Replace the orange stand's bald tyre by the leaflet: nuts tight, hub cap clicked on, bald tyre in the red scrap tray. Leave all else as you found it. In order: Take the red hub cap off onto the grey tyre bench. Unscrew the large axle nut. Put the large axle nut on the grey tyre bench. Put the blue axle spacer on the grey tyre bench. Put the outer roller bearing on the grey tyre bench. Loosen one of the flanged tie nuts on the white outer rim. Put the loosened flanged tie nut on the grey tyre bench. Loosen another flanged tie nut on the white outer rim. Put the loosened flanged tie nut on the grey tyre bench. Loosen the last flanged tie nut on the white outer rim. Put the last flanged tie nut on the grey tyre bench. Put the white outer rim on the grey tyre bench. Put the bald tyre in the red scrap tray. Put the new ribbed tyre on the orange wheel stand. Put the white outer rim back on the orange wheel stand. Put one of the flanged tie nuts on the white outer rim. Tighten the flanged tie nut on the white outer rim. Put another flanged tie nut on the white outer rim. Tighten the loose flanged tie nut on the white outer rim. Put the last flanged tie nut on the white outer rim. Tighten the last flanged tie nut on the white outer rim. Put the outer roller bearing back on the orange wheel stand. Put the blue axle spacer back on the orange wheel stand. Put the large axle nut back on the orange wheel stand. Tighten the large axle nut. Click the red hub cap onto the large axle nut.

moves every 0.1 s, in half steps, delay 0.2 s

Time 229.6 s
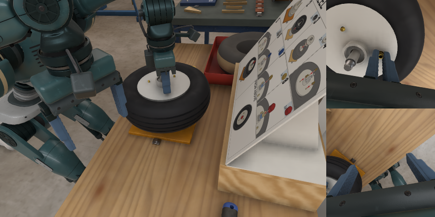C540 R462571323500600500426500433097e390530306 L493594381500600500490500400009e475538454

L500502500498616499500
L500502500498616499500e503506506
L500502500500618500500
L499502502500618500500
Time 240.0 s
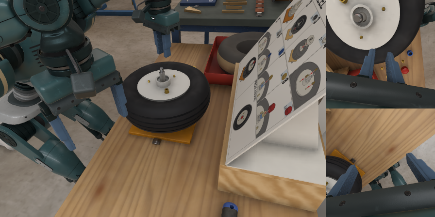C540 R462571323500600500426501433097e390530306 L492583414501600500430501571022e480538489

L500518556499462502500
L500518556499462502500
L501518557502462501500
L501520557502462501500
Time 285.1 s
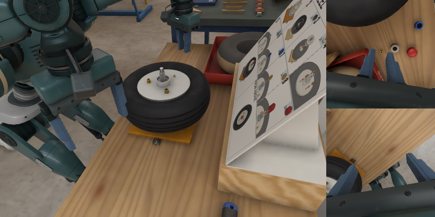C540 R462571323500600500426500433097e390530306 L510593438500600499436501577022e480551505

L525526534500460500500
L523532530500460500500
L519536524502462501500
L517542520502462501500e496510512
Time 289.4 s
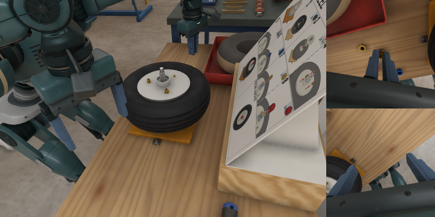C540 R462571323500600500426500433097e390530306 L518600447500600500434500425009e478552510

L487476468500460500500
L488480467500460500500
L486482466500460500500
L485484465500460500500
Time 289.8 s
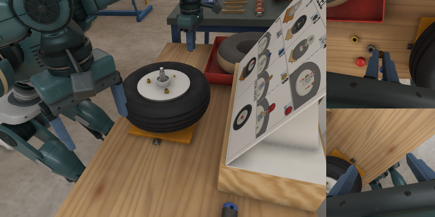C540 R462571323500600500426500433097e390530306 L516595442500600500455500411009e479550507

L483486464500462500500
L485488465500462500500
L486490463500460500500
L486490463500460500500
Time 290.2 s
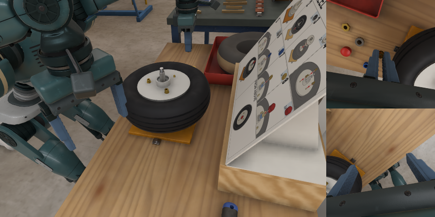C540 R462571323500600500426500433097e390530306 L512591434501600500486500401009e481547500

L486488463500460500500
L485488465499460502500
L483488464499460502500
L485488465500460500500
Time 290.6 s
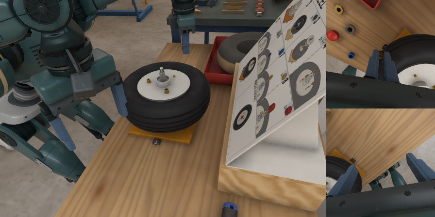C540 R462571323500600500426500433097e390530306 L509589426501600500515500401009e481545494

L484488462500460500500
L486490463500460500500
L486488463500460500500
L485488465500462500500
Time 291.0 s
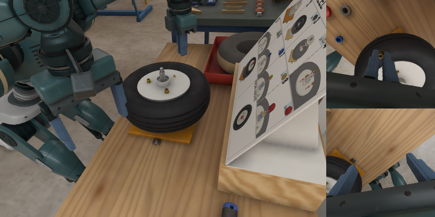C540 R462571323500600500426500433097e390530306 L506587418500600500543500410009e481543488

L485488465500460500500
L486490463500460500500
L484490462500460500500
L484492462500460500500
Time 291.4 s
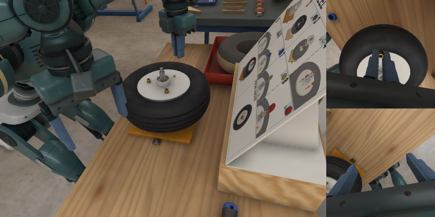C540 R462571323500600500426500433097e390530306 L503584411500600500567500426009e481540481

L486500466500460500500
L487512468500460500500
L490526477500462500500
L494534486500464500500
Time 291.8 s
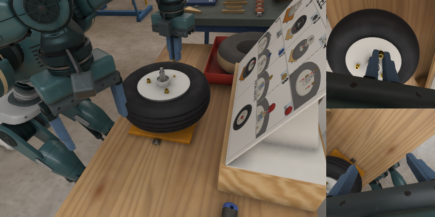C540 R462571323500600500426500433097e390530306 L500583404500600500583500445009e480539475

L498536495500472500500
L500532500500482500500
L499520502500492500500
hold
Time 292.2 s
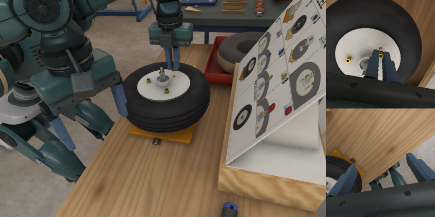C540 R462571323500600500426500433097e390530306 L499590400501600500595500469009e481542473

hold
hold
L503502499
L503504499
L500508500
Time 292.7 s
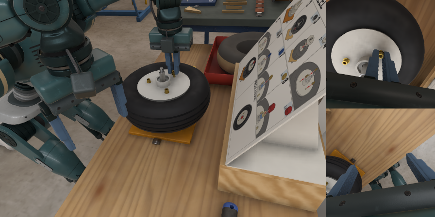C540 R462571323500600500426500433097e390530306 L499592400501600500596500471009e481542473

L498510499
L500508500
L500504500
hold
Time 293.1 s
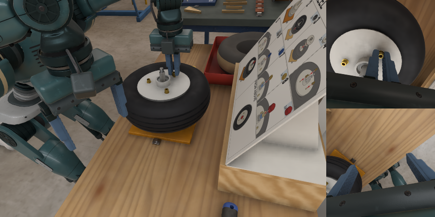C540 R462571323500600500426500433097e390530306 L499593400501600500596499471009e481543473

hold
L500504500500546500500
L500504500500592500500
L500504500500614500500
L500504500500616500500
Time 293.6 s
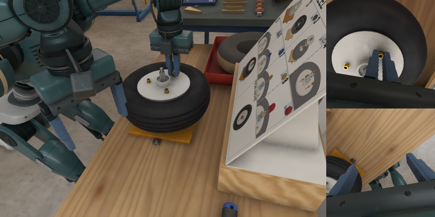C540 R462571323500600500426500433097e390530306 L499593400501600500587499451009e481543473

L500504500500618500500
L500504500500618500500
L500504500500618500500
L500504500500618500500
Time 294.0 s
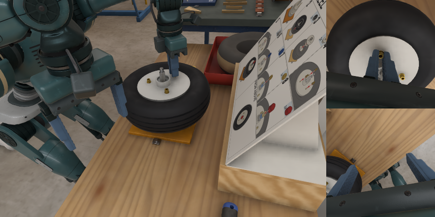C540 R462571323500600500426500433097e390530306 L499593400501600500514500401009e482546473

L500504500500618500500
L500504500500618500500
L500504500500618500500
L500504500500618500500
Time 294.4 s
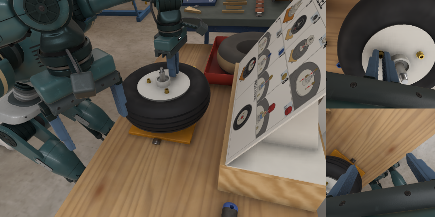C540 R462571323500600500426500433097e390530306 L499593400501600500444500417009e482547473

L500504500500618500500e500500500
L501504498500618500500
L501504498500618500500
L500504500500616500500
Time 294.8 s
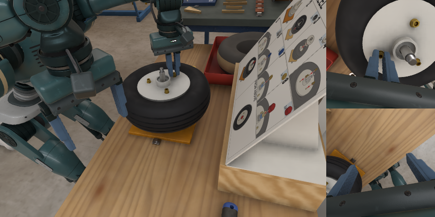C540 R462571323500600500426500433097e390530306 L499593400500600500401500487009e482549473

L500504500500618500500
L500504500500618500500
L500504500500618500500
L500504500500618500500
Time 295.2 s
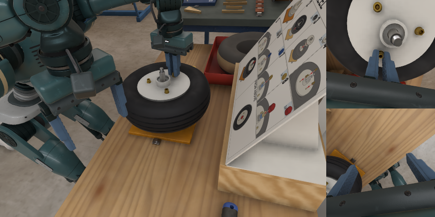C540 R462571323500600500426500433097e390530306 L499594400500600500424500565009e482550473

L500504500500618500500
L500504500500618500500
L500504500500618500500
L500504500500610500510
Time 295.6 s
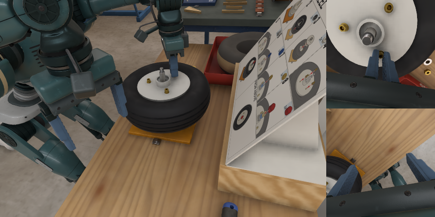C540 R462571323500600500426500433097e390530306 L499594400500600500497500600009e483551473

L500502500500572500509
L500502500500524500500
L500500500500482500500
L500500500500452500500
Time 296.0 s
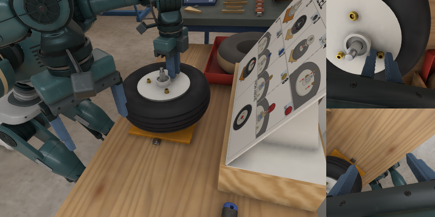C540 R462571323500600500426500433097e390530306 L499594400500600500555500583018e483552472

L500500500500422500500
L500498500500398500500
L500500500500386500500
L500500500500384500500
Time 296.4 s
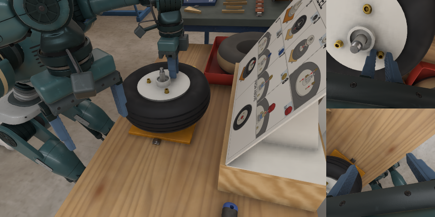C540 R462571323500600500426500433097e390530306 L499594400500600500518500598018e483552472

L500500500500382500500
L500498500500384500500
L500500500500384500500e498488504
L500500500500384500500
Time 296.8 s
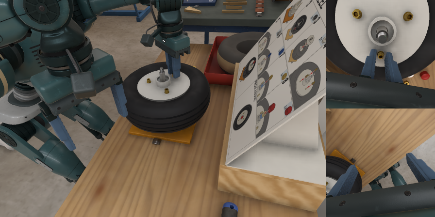C540 R462571323500600500426500433097e390530306 L499594400500600500439500579018e483551473

L500500500500382500500
L500500500500384500500
L500500500500384500500
L500498500500384500500
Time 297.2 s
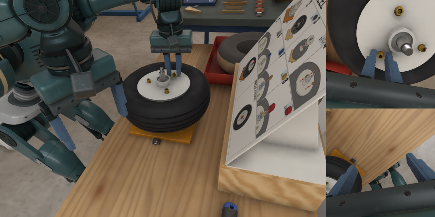C540 R462571323500600500426500433097e390530306 L499594400500600500400500497018e482549473

L500500500500384500500
L500500500500384500500
L500500500500384500500
L500498500500384500500
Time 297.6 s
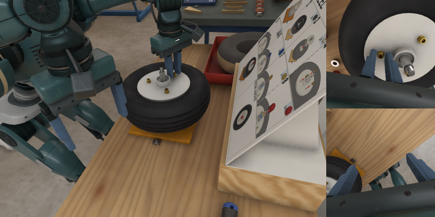C540 R462571323500600500426500433097e390530306 L499594400500600500427500431018e482548473

L500500500500384500500
L500500500500382500500
L500500500500384500500
L500498500500384500500
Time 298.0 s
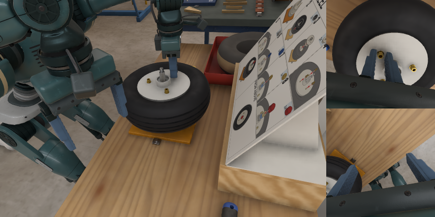C540 R462571323500600500426500433097e390530306 L499594400500600500513500401018e482546473

L500500500500384500500
L500500500500384500500
L500500500500384500500e496482500
L500498500499392502482
